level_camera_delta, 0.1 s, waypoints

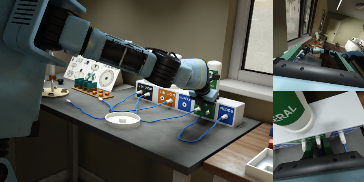R 329 417 1273, 36 84 42, 74 2 -67, 30. L -245 -111 1360, 87 7 -49, -49 -3 -87, 110. Camera 467, 1 26 96, 100 -6 0

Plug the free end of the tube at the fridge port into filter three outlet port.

R492484494500500500500 L500500500500500500500
